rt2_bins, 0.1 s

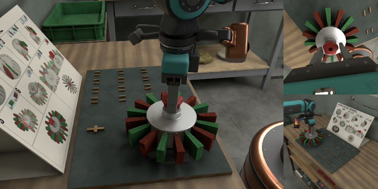R 696 220 133, 0 0 -100, -14 -99 0, 54. Camera 755 647 441, 2 -82 -57, -100 -1 -1

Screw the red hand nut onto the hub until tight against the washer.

0 128 128 128 128 128 128 223
